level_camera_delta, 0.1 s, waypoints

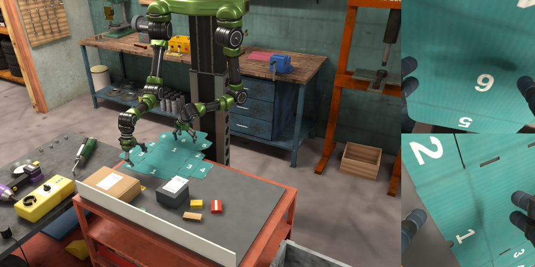R -388 1067 1541, 28 94 21, 56 -34 76, 88, tips 0 -53 146, 12 52 147, -12 52 146. L -141 1105 1771, 9 98 19, -96 4 28, 105, tips 0 62 146, 12 -60 147, -12 -61 147. Base. Camera 1968, -2 52 86, 100 4 0

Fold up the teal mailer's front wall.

R514503471500501495490t500505500i500494500m500494500 L501500500500499500501t500501500i500500500m500499500 B500500500
